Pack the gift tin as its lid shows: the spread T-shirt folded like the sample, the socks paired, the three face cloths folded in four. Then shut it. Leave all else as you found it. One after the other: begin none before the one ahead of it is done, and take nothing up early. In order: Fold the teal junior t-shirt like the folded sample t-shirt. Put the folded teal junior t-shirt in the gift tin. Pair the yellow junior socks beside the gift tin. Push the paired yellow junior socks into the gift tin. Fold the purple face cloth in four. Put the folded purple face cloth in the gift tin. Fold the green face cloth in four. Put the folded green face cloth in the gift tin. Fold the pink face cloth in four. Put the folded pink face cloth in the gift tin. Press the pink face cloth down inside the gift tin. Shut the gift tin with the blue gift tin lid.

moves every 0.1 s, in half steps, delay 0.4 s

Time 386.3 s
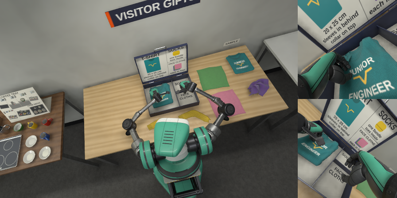C560 R519815439500600500465500594030t515524624i521569625m504569625r488570622l472572609e596810388 L458851453496599510534510406013t515467624i521439625m504439625r487438621l472436609e405822370

L497500503491500498500
L496498505494498498500
L498498506494498498500
L496498507
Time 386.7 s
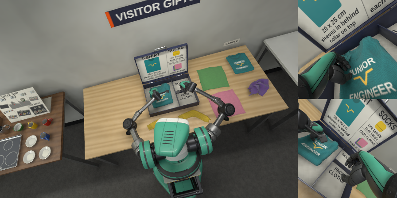C560 R519815439500600500465500594030t515524624i521569625m504569625r488570622l472572609e596810388 L458851454499600504535505406013t515467624i521439625m504439625r487438621l472436609e406822371

L497498510502500501500
L493498515504500501500
L492500519506500502500
L489500522
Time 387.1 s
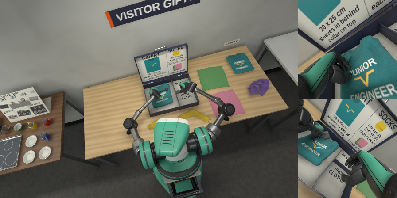C560 R519815439500600500465500594030t515524624i521569625m504569625r488570622l472572609e596810388 L457851455500600499536499407013t515467624i521439625m504439625r487438621l472436609e408821372

L491500521504500501500
L492498516506500502500
L494498513507500504500
L493498512507500504500
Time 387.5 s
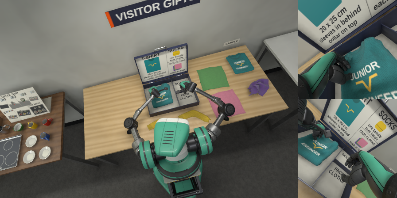C560 R519815439500600500465500594030t515524624i521569625m504569625r488570622l472572609e596810388 L455852458499600502535502407013t515468624i521439625m504439625r487438621l472436609e409821372

L494498510507500501500
L494500510507500501500
L495498509509500502500
L494498508507500504500
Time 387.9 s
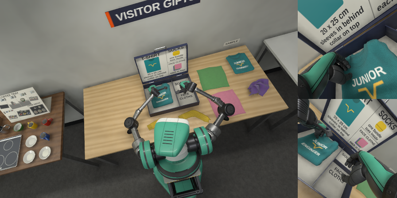C560 R519815439500600500465500594030t515524624i521569625m504569625r488570622l472572609e596810388 L454851462497600506535507407013t515468624i521439625m504439625r487438621l472436609e409821372

L495498506507500504500
L496498507507500504500
L496498507509500502500
L495498506509500502500
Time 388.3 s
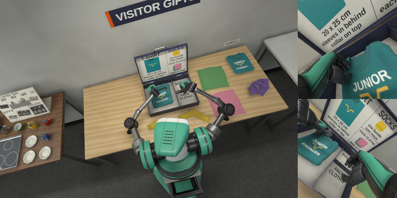C560 R519815439500600500465500594030t515524624i521569625m504569625r488570622l472572609e596810388 L452851465496599511535512407013t515468624i521439625m504439625r487438621l472436609e408821372

L495498506507500504500
L496498507507500504500
L496498507509500502500
L495498506509500502500e494496498
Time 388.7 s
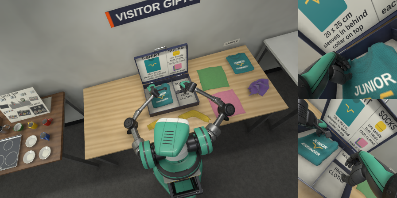C560 R519815439500600500465500594030t515524624i521569625m504569625r488570622l472572609e596810388 L451851466494598517535518408013t515468624i521439625m504439625r487438621l472436609e407822371

L494498508506500502500
L494496508507500504500
R501500498 L496498507507500504500
L496498507509500502500
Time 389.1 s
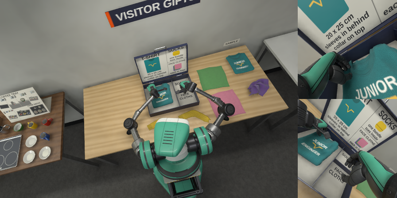C560 R519815439500600500465500594030t515524624i521569625m504569625r488570622l472572609e596810388 L450851468491597523534524409013t515468624i521439625m504439625r487438621l472436609e407822371

L496498507509500502500
L495498506506500502500
L495498506506500502500
L496500507509500502500
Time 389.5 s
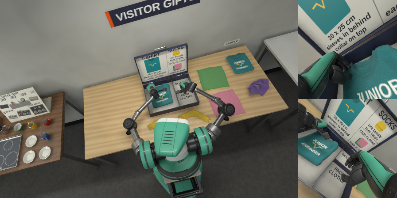C560 R519815439500600500465500594030t515524624i521569625m504569625r488570622l472572609e596810388 L449850470489596527534530411013t515468624i521439625m504439625r487438621l472436609e406822371

L496500507509500502500
L496498507507500504500
L495498506507500504500
L498498506506500502500
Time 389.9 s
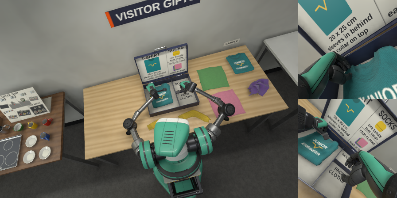C560 R519815439500600500465500594030t515524624i521569625m504569625r488570622l472572609e596810388 L448850472488594532533535412013t515468624i521439625m504439625r487438621l472436609e406823370

L496498505506500502500
L497498503504500501500
hold
L499498502502500501500
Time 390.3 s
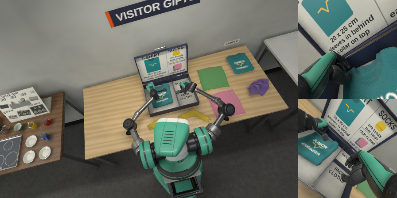C560 R519815439500600500465500594030t515524624i521569625m504569625r488570622l472572609e596810388 L447850474486592538532540414013t515468624i521439625m504439625r487438621l472436609e406823370

hold
hold
hold
L501490498498500499500t500506500i500494500m500494500r500495500l500495500
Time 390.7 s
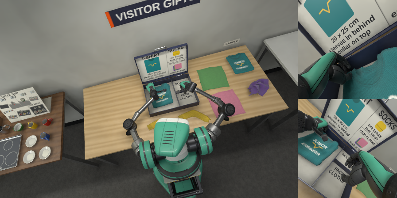C560 R519815439500600500465500594030t515524624i521569625m504569625r488570622l472572609e596810388 L447850474485591540532543415013t515468624i521439625m504439625r487438621l472436609e405823370

L501478498497502497500t500511500i500488500m500489500r500490500l501490500
L500466497494504498500t500515500i500485500m500487500r501490500l500486500
L498458496491504498500m500489500r500489500l500489500
L496454492487506497500m500491500r500493500e493470502
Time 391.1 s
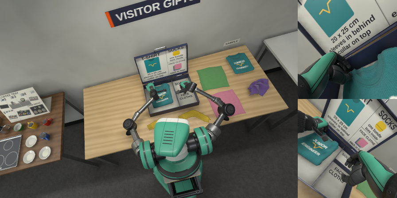C560 R519815439500600500465500594030t515524624i521569625m504569625r488570622l472572609e596810388 L447849475485590540532543415016t515469624i521438625m504438626r487437621l472435609e406823370

L499450486485510496500m500496500e490466499
L495452478485512496500
L496452471483510496500
L495456465483510496500
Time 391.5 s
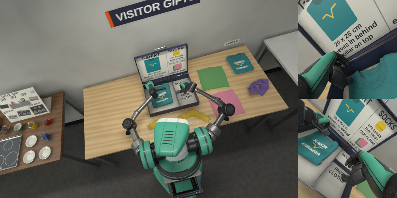C560 R519815439500600500465500594030t515524624i521569625m504569625r488570622l472572609e596810388 L447841474488593534530537412044t514483624i521423625m504424625r487423621l472421609e405819371

L495458459483512496500
L493462458483512496500
L495466456483512496500
L495470456486510498500
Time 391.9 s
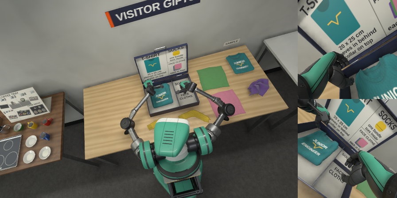C560 R519815439500600500465500594030t515524624i521569625m504569625r488570622l472572609e596810388 L446831467493597524524525406046t514484624i521423625m504422625r487422621l472420609e402813369

L496474455488510498500
L496476455488510498500
L494478454488510498500e480486486
L494478451490512499500
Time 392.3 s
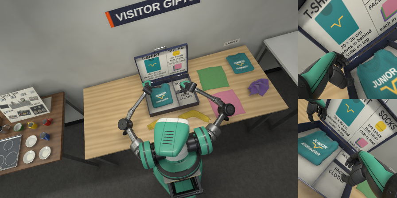C560 R519815439500600500465500594030t515524624i521569625m504569625r488570622l472572609e596810388 L445824458497599513516513402046t514484624i521423625m504422625r487422621l472420609e398810367

L495482449490512499500
L496484455490510499500
L495490462492508501500
L497494472494506501500
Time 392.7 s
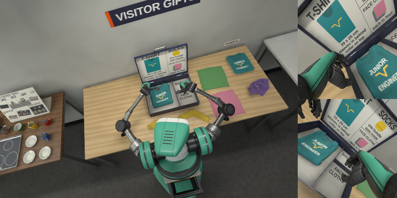C560 R519815439500600499465500594030t515524624i521569625m504569625r488570622l472572609e596810388 L444820448499600506508506401046t514484624i521423625m504422625r487422621l472420609e394808364

L499496479496504499500
L499498489
hold
hold
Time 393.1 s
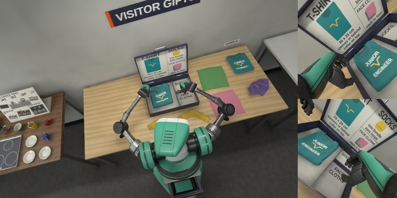C560 R519815439500600500465500594030t515524624i521569625m504569625r488570622l472572609e596810388 L444817439499600501502501400046t514484624i521423625m504422625r487422621l472420609e391808361

hold
B493496500
B482490500
B469483499
B460477498
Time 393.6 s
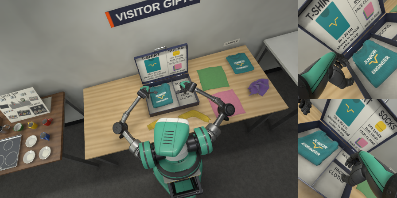C560 R519815439500600500465500594030t515524624i521569625m504569625r488570622l472572609e596810388 L443817438500600500501500400046t514484624i521423625m504422625r487422621l472420609e390808361

L506494492 B453473499
B451472499
B452473498
B458476499
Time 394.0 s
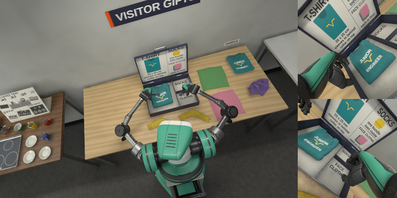C560 R528815429500600499465501594030t515524624i521569625m504569625r488570622l472572609e605810378 L452817429500600499501499400046t514484624i521423625m504422625r487422621l472420609e399808351

B466481499
B478488499
hold
hold
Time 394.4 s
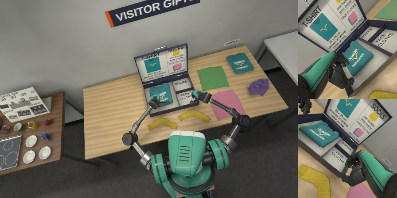C560 R544814412500600500465500594030t515524624i521569625m504569625r488570622l472572609e621810361 L469817411500600500501500400046t514484624i521423625m504422625r487422621l472420609e415808335

hold
hold
hold
hold
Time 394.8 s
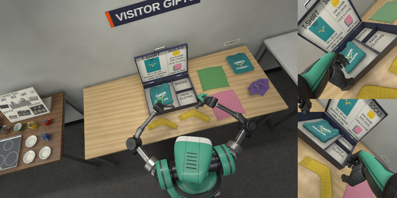C560 R548815408500600500466500594030t515524624i521569625m504569625r488570622l472572609e625810356 L473817407500600500501500400046t514484624i521423625m504422625r487422621l472420609e419808330

hold
R499500502
R501490498 L501490498e506504502
R501470496503500500500e486500504 L501468496503500500500e517504504
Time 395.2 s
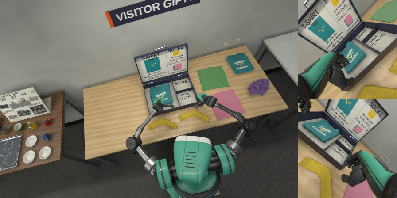C560 R549814407500600500466500594030t515524624i521569625m504569625r488570622l472572609e625810355 L473817407500600500501500400046t514484624i521423625m504422625r487422621l472420609e419808330

R501452493e476496504 L501448496e526496503
R501448496e473486501 L501444496e533486501
R501450498e476478498 L500452497e534482500
R499462502e478478495 L499462502e531484497
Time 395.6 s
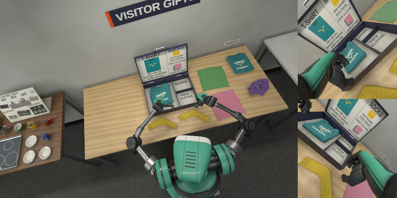C560 R549812408500600500466500594030t515524624i521569625m504569625r488570622l472572609e624810356 L473814407500600500501500400046t514484624i521423625m504422625r487422621l472420609e421809331

R499480504498500499500e482486490 L499480504e529492496
R499496504e483504496 L499496504497500500500e524508499
R500504503 L500506503e516512503
R499506502498500499500
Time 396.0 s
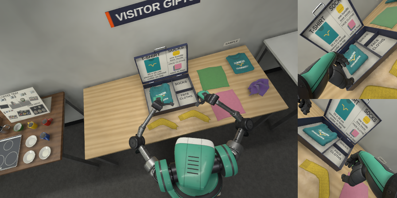C560 R549801407500600501466499594030t515524624i521569625m504569625r488570622l472572609e618806356 L473803406500600501500501400046t514484624i521423625m504422625r487422621l472420609e427805331

L499496502
hold
Rt500497500i500504500m500504500r500504500l500504500 L500496497t500498500i500502500m500502500r500502500l500502500
R503498497500498500500t500494500i500506500m500506500r500506500l500506500 L504498498502504501500t501495500i500501500m500501500
